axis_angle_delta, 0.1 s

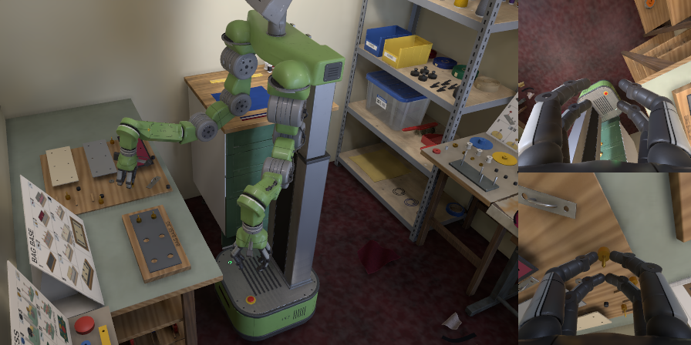R 580 -151 885, 15 -8 -98, 49 87 0, 15, tips 18 -16 146, 18 15 147, -18 8 144, -18 -7 144. L 326 472 945, 0 0 -100, 85 -52 0, 40, tips 18 28 147, 18 -28 146, -18 -28 146, -18 28 146. Base. Camera 763 1345 2031, -37 -71 -60, -90 43 4

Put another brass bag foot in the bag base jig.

right position: -0.5 4.8 2.1; rotation: 0.00 0.01 1.00 5.1; gripper: 0.0; thumb: 0.0 0.6 -0.2; index: 0.0 -0.8 -0.3; middle: 0.0 -0.1 0.0; ring: 0.0 0.1 0.0
left position: 0.0 0.0 0.0; gripper: 4.0; index: 0.0 0.0 0.0; middle: 0.0 0.0 0.0; ring: 0.0 0.0 0.0
base: 0.0 0.0 0.0
